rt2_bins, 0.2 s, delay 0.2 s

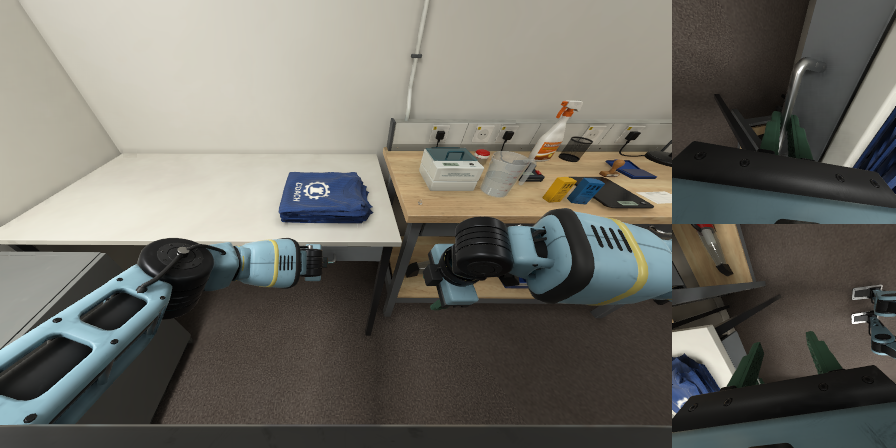R 415 -219 963, 25 -1 -97, -97 -1 -25, 60. L 644 72 776, 62 0 -78, 78 0 62, 12. Base. Head 0 42. Camera 137 0 1415, 74 0 -67, 0 -100 0

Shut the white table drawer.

0 128 128 128 128 128 128 116 126 128 128 128 129 129 254 128 128 128 128 128
